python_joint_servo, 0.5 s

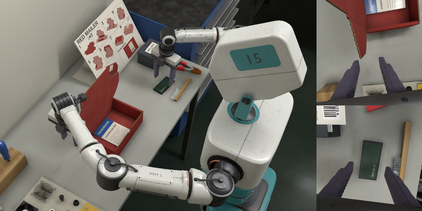R joints 71 56 -74 90 80 -89 -49, 494 -345 55, 0 1 -100, -99 16 0, 73. L joints 96 26 -95 58 -81 83 -60, 624 193 154, 9 -11 -99, -100 2 -9, 45. Torso joints 392. Base. Camera -9 868 1477, 25 -58 -78, -89 -46 6
right.servo_j([1.236, 0.983, -1.297, 1.565, 1.395, -1.561, -0.852])
right.gripper.move(0.073)
left.servo_j([1.678, 0.456, -1.666, 1.008, -1.418, 1.451, -1.048])
left.gripper.move(0.045)
torso.move(0.392)
base.move(0.000, 0.000, 0.000)

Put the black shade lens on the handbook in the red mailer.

right.servo_j([1.205, 0.992, -1.304, 1.559, 1.377, -1.524, -0.861])
